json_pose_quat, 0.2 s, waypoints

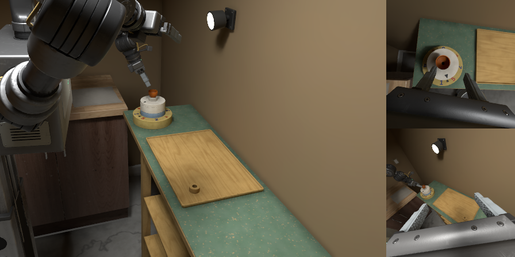R 396 -97 583, 57 66 -50, 78 -62 7, 110. L 443 536 224, 46 -1 -89, -1 -100 1, 64. Base. Camera 254 -1030 797, 24 86 -46, 97 -23 6
{"right": {"position": [0.396, -0.097, 0.583], "rotation": [0.190, -0.772, -0.391, -0.464], "gripper": 0.110}, "left": {"position": [0.443, 0.536, 0.224], "rotation": [0.004, 0.972, -0.003, 0.234], "gripper": 0.064}, "base": [0.000, 0.000, 0.000]}

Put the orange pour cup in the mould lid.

{"right": {"position": [0.396, -0.097, 0.584]}, "left": {"position": [0.411, 0.512, 0.234], "rotation": [0.000, 0.973, -0.004, 0.232]}}
